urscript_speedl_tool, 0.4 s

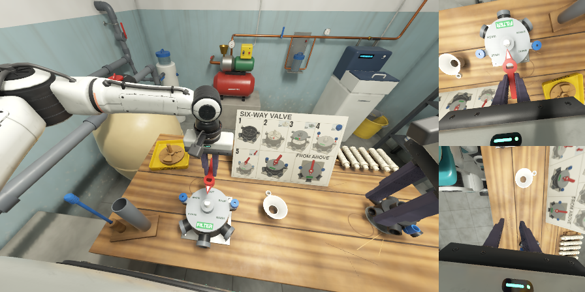R 335 308 119, 0 100 0, 34 0 94, 42. L -29 423 285, -1 100 0, -99 -1 12, 17. Base. Head 9 46. Camera 586, 0 72 69, 100 0 0

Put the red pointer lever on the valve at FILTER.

speedl(in_tool([0.000, 0.000, 0.000, 0.00, 0.00, 0.00]), a=5) # right
rq_move(171) # right
speedl(in_tool([0.125, -0.002, 0.030, 0.01, -0.03, 0.01]), a=5) # left
rq_move(252) # left
set_base([0.000, 0.000, 0.000])
set_head([0.00, 0.00])
